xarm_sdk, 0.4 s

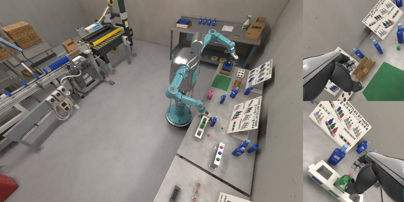R 408 -466 164, -1 0 -100, 100 -1 -1, 54, tips 15 12 124, 21 82 125, 4 82 125. L 454 382 309, 0 0 -100, -97 26 0, 48, tips 15 -15 124, 21 -78 125, 4 -78 125. Base. Camera 361 -1279 1308, -38 51 -77, 85 52 -7
right.set_servo_cartesian([408.3, -466.3, 163.8, -179.5, 0.3, 89.3])
right.set_gripper_position(482)
right.move_thumb(14.6, 12.3, 123.8)
right.move_index(20.7, 81.7, 125.1)
right.move_middle(4.5, 81.9, 125.1)
left.set_servo_cartesian([454.4, 381.5, 308.5, -179.9, -0.2, -104.8])
left.set_gripper_position(425)
left.move_thumb(14.9, -15.2, 124.3)
left.move_index(21.1, -78.1, 125.4)
left.move_middle(4.3, -78.3, 125.0)
base.move(0.0, 0.0, 0.0)

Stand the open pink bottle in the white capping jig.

right.set_servo_cartesian([399.8, -366.0, 171.0, -179.3, 0.0, 94.3])
right.set_gripper_position(484)
right.move_thumb(14.8, 12.1, 123.8)
right.move_index(20.6, 82.1, 125.1)
right.move_middle(4.5, 82.1, 125.0)
left.set_servo_cartesian([454.5, 381.6, 308.4, -179.9, -0.2, -104.9])
left.set_gripper_position(427)
left.move_thumb(14.7, -14.8, 124.3)
left.move_index(21.0, -78.3, 125.5)
